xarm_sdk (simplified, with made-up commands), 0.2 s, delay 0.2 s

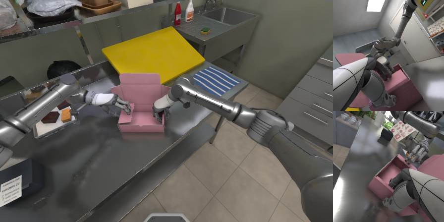R 600 23 875, 0 -3 -100, -12 99 -3, 4, tips 16 37 134, 26 58 135, 6 56 134, -11 47 60. L 595 216 925, -3 -54 -84, 0 84 -54, 50, tips 13 -17 134, 25 -83 135, 7 -83 135, -11 -44 72. Base. Head 0 49. Camera 133 2 1476, 66 0 -75, 0 -100 0
right.set_servo_cartesian([600.5, 22.6, 874.9, -178.1, -0.5, -173.0])
right.set_gripper_position(29)
right.move_thumb(16.3, 36.8, 134.0)
right.move_index(26.1, 57.6, 134.9)
right.move_middle(6.1, 55.5, 133.7)
right.move_ring(-10.7, 47.2, 59.5)
left.set_servo_cartesian([595.2, 216.4, 925.0, -147.0, -1.6, 179.2])
left.set_gripper_position(407)
left.move_thumb(13.1, -17.3, 134.0)
left.move_index(25.4, -83.3, 135.4)
left.move_middle(6.6, -83.0, 135.0)
left.move_ring(-11.2, -43.5, 71.8)
base.move(0.0, 0.0, 0.0)
head.move(0.1, 48.7)

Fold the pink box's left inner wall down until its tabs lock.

right.set_servo_cartesian([599.3, 22.0, 868.6, -178.2, -1.0, -172.9])
right.set_gripper_position(0)
right.move_thumb(22.3, 71.8, 118.1)
right.move_index(22.1, 41.6, 127.8)
right.move_middle(5.4, 44.6, 127.8)
right.move_ring(-10.7, 46.1, 61.3)
left.set_servo_cartesian([596.3, 214.3, 917.0, -161.2, -2.0, 179.6])
left.set_gripper_position(352)
left.move_thumb(13.1, -16.3, 134.0)
left.move_index(25.4, -74.4, 135.4)
left.move_middle(6.6, -75.2, 135.1)
left.move_ring(-11.2, -43.5, 71.9)
base.move(0.1, 0.0, 0.0)
head.move(0.2, 48.7)
